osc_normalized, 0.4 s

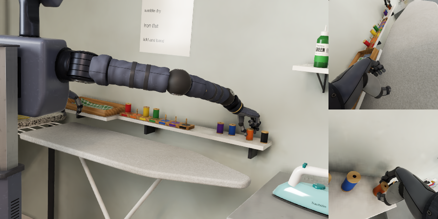R 582 -741 1007, 20 -19 -96, 71 -65 27, 25, tips 16 27 124, 23 66 125, 7 67 125, -10 40 63, -21 39 57. L 508 133 982, 5 -7 -100, -49 87 -9, 45, tips 15 -17 124, 21 -77 125, 4 -76 126, -13 -78 122, -28 -79 109. Base. Camera -1102 -988 1403, 92 35 -19, 37 -93 7

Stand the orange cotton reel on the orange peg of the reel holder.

[0.001, -0.001, 0.026, 0.000, 0.000, 0.000, 0.79, 0.000, 0.000, 0.000, 0.000, 0.000, 0.000, 0.000, 0.000, 0.000, 0.001, 0.000, -0.017, -0.003, 0.003, -0.017, 0.000, 0.000, 0.000, 0.000, 0.000, 0.000, 0.07, 0.000, 0.000, 0.000, 0.000, 0.000, 0.000, 0.000, 0.000, 0.000, 0.000, 0.000, 0.000, 0.000, 0.000, 0.000, 0.000, 0.000, 0.000]
